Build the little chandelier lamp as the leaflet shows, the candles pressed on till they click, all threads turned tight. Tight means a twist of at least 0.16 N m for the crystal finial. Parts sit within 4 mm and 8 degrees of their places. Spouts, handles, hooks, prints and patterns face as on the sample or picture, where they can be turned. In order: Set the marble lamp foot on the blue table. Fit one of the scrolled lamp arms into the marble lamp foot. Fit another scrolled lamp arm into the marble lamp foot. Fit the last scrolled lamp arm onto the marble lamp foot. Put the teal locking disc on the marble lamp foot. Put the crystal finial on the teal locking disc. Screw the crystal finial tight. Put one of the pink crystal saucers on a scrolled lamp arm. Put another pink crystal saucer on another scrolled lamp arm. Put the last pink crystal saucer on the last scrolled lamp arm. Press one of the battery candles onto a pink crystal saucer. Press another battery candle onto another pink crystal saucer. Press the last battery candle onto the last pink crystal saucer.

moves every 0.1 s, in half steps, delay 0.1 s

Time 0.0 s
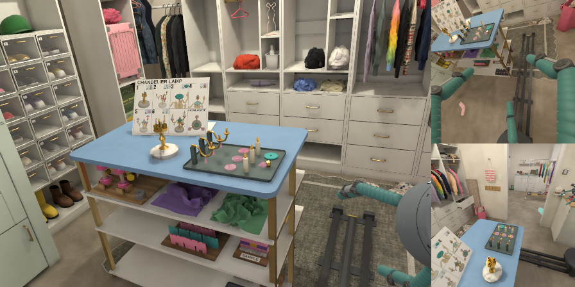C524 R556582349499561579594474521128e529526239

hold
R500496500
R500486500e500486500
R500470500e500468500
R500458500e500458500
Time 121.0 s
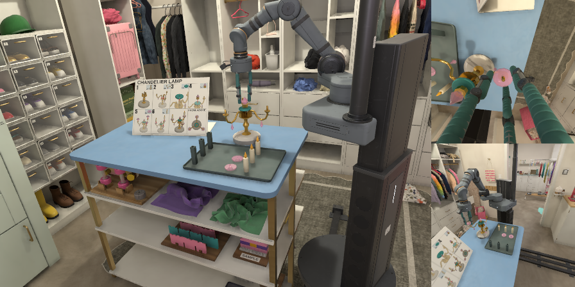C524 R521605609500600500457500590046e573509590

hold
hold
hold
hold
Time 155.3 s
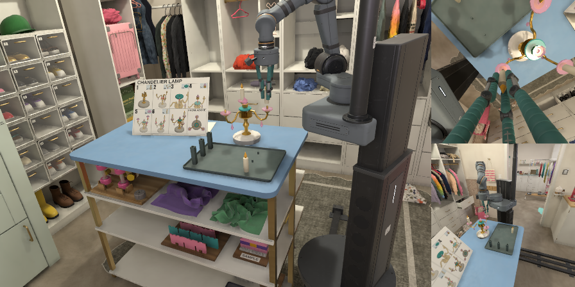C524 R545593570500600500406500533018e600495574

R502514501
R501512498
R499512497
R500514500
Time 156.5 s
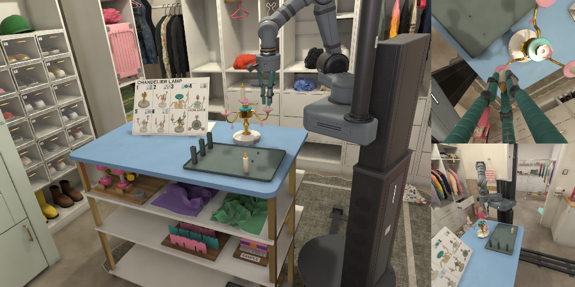C524 R546599570499600500406499533018e597496574

hold
hold
hold
R496504500
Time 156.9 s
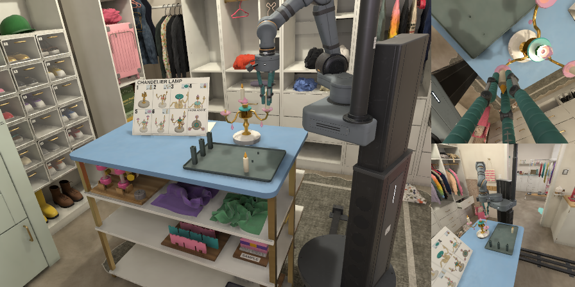C524 R545598570499600500406499534018e598496574

R496502500
R497500501
hold
R497498501
R497496501
hold
R497494501
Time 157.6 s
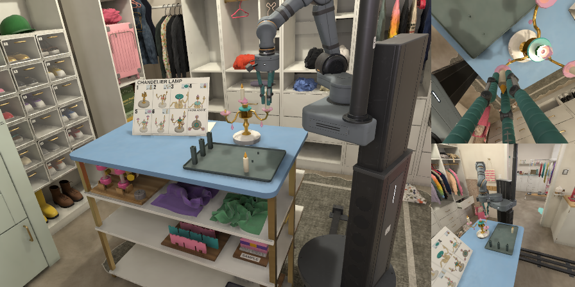C524 R545598570500600500406500533018e598496574

hold
hold
R498496499501500503515
hold
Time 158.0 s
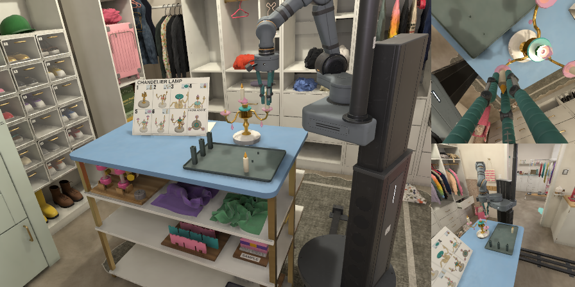C524 R545598570500600500406500533018e597496574

hold
R502500501
hold
R502496501
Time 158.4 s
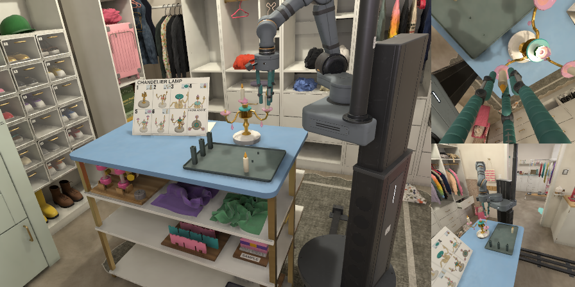C524 R545598570499600500406499533034e598496574

R500490500
R500468500
R500436500
R500414496
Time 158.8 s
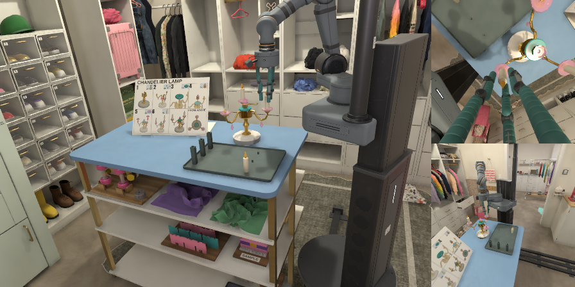C524 R545593570499600500406499533034e600496574

R496410491501500503500
R485434472498500511500
R470468446495500520500
R463502430491500530500
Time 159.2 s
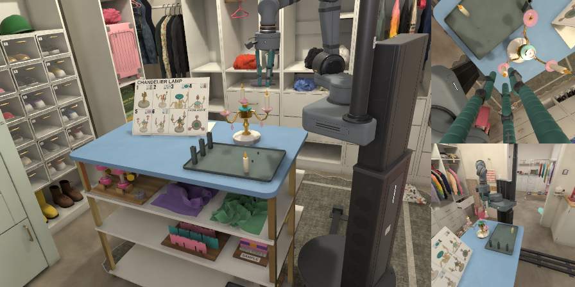C524 R543576566492600499406493534034e606494574

R462522429487500537500
R463532430486498538500
R464538433488500535500
R462546425490500524500e480498487
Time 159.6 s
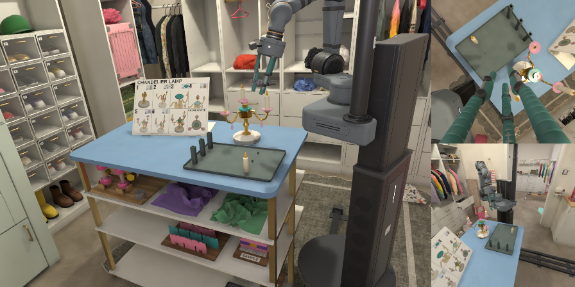C524 R535581551467594491410472534034e612495575

R458558415493498515500
R459566411497498505500
R459572411498500496500
R458574415502500482500
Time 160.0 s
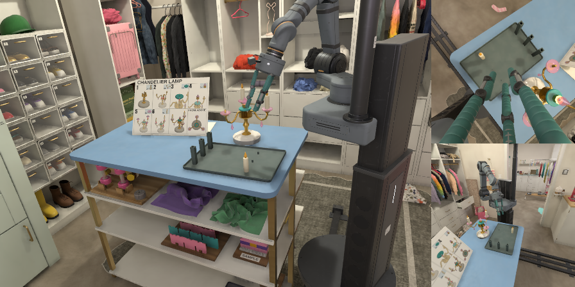C524 R526594533460591489413466535034e602495569

R462574420509500466500
R463574423513500456500
R465574424514500455500
R471564433510500464500
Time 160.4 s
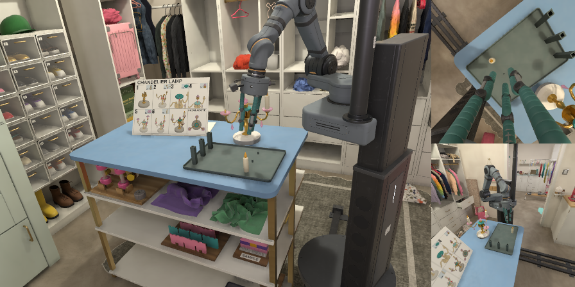C524 R518610516485599496407488534034e574503552

R479550447507500481500
R488530469501500494500
hold
R500500500
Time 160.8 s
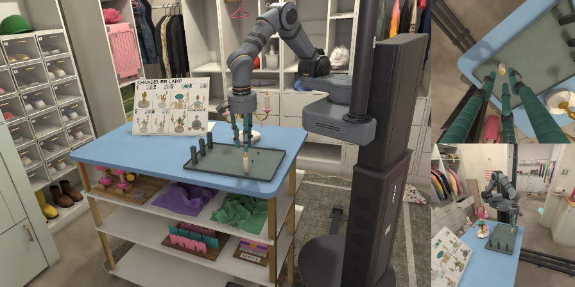C524 R514619506500600501406500534034e554513537

hold
R500500500
R500518500
R500544500
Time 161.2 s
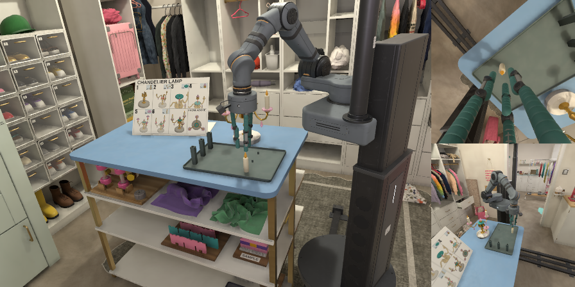C524 R514619506499600500406499534034e555513538

R500564500
R498574499
R500566500
R500546500
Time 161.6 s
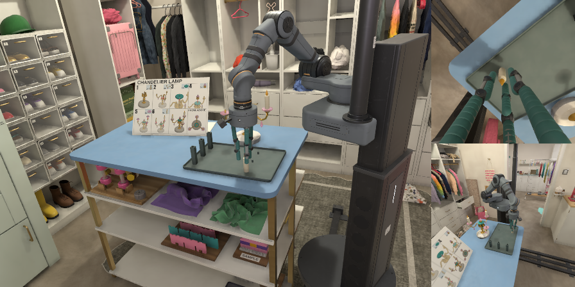C524 R514633506499600500406499534034e551519534

R500524500
hold
R500502500
hold
R500500500500500500467
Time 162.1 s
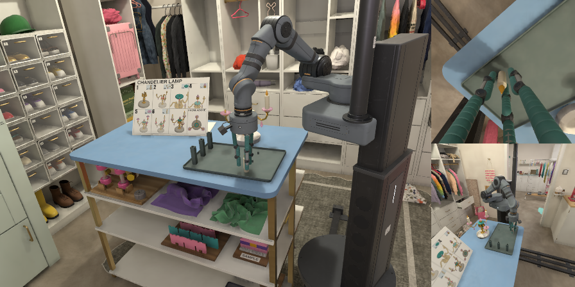C524 R514638506499600500406499534034e549523533

hold
hold
hold
hold
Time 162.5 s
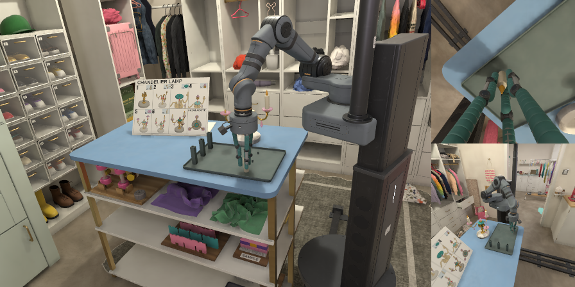C524 R514638506499600500406499534022e549523533

hold
hold
hold
hold
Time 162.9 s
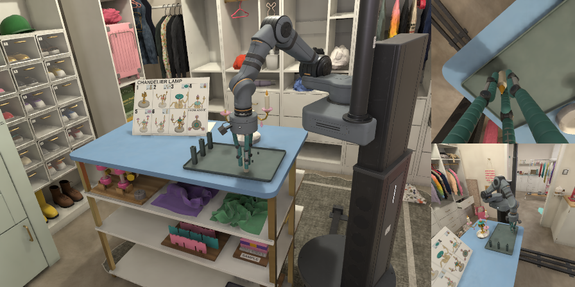C524 R514638506499600500406499534021e549523533

hold
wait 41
R500498500
R500496500
R499486502
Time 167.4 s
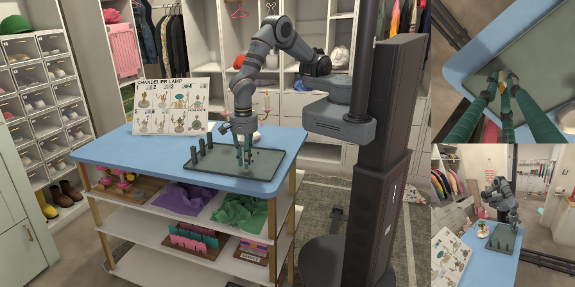C524 R514638506499600500406499534021e549523533

R500472504
R495454520497500508500
R489438545492500521500
R482430564485500535500
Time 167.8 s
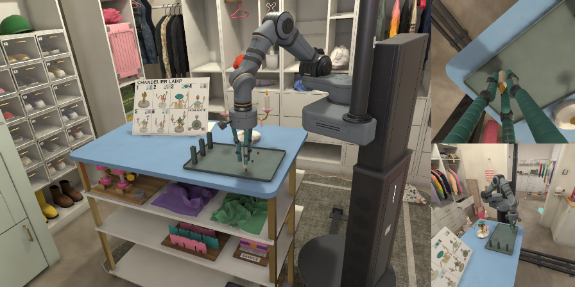C524 R514632508497600499406497533021e552519536

R479432572481500542500
R479434576482500541500
R478434585487500532500
R475432593493500519500
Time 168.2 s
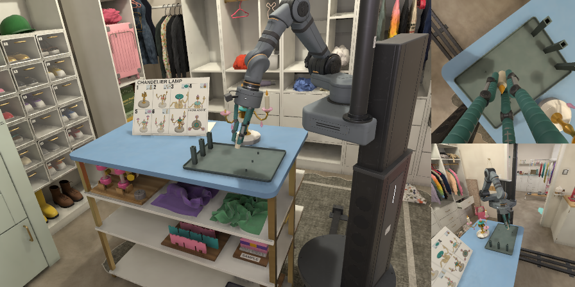C524 R509617523468594487410475535021e570508554

R474432599
R475440593504500493500
R483452581510500480500
R487460570513500471500
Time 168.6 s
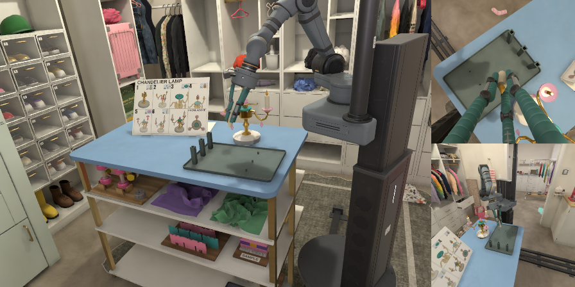C524 R504603543462591483412470536021e579501567

R487466563516500467500
R489470564518500464500
R488470568518500464500
R489478564515502472500
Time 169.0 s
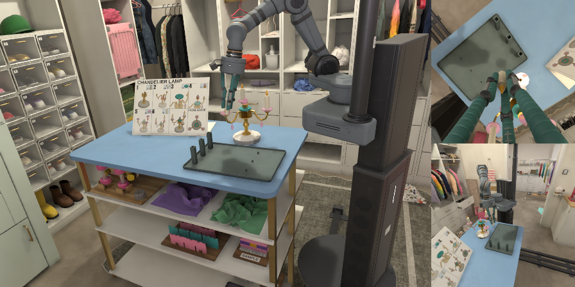C524 R502595557484598492407487533021e569502569

R489492556512502481500
R492500540
R497502517503500495500
hold
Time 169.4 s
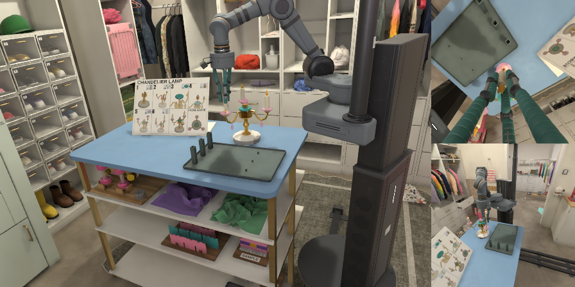C524 R499592569498600499406499533021e559506570

hold
R500500500
hold
hold
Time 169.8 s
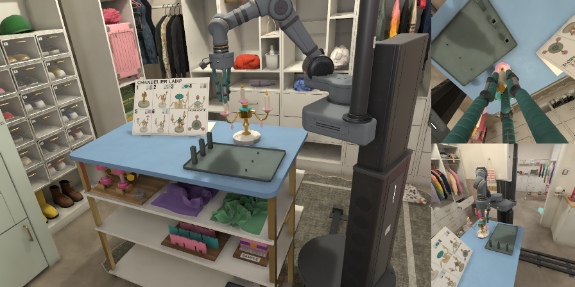C524 R499592569500600500406499533021e558506570

hold
R500500500
hold
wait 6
R500508500511500502500
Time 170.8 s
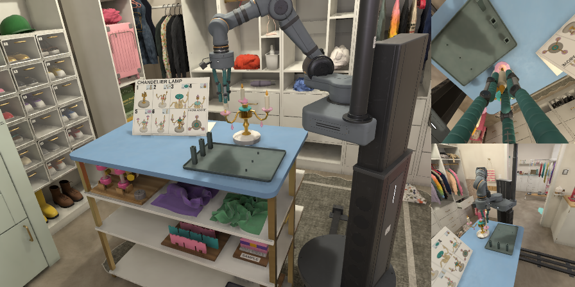C524 R499592569499600500406499533021e558506570

R498514499519500500500
R499510497514500500500
R498504499
hold
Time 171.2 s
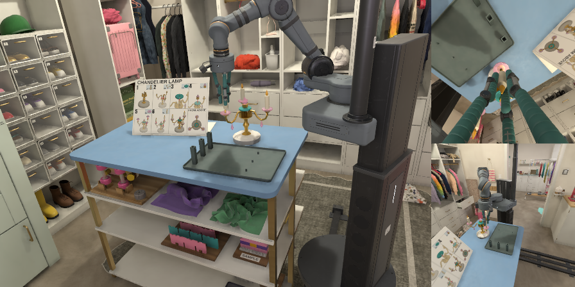C524 R499594569499600509406496533021e557506567

hold
hold
hold
hold
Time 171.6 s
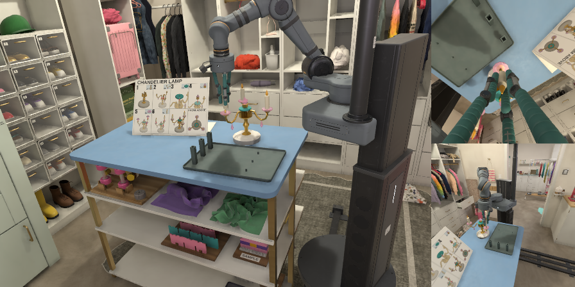C524 R499594569499600509406496533020e557506567

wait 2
R500506500
R500512500
R500514500
R500514500
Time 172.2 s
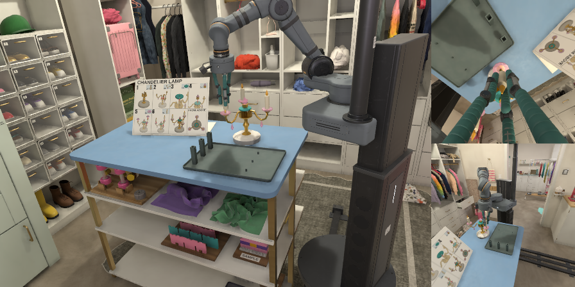C524 R499595569499600509406496533020e557506567

R500518500
R502524501501500498500
R501528503
R501534503
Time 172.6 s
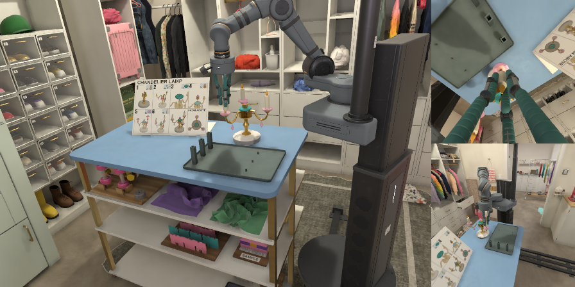C524 R499596569498600509406495533020e557506567

R501542503
R502550504
R504558505
R505562508
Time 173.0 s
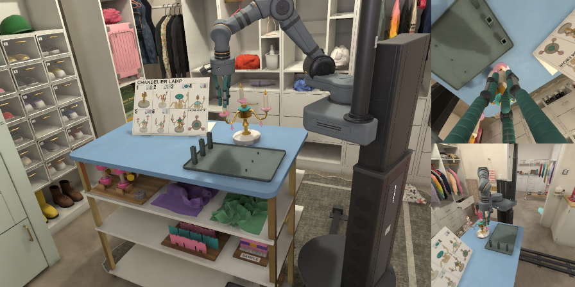C524 R499597568496600509406494533020e557507567

R493504503500500500500
R497502505
hold
hold
